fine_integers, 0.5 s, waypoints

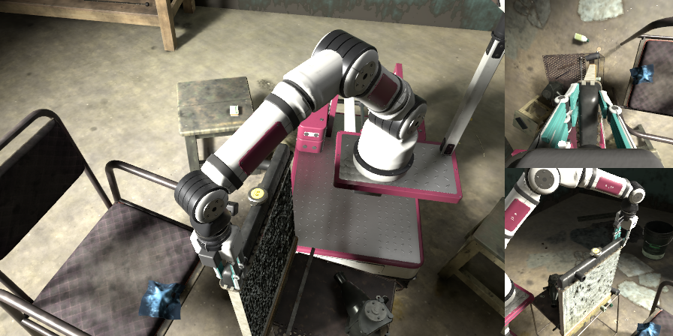R 839 -340 876, 4 16 -99, -17 -97 -16, 33. Camera 1231 -218 1696, -63 -12 -77, -17 98 -1
83906,-33985,87599,-29706,2537,-398,3266

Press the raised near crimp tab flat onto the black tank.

83744,-33536,85565,-29194,2496,-326,2180
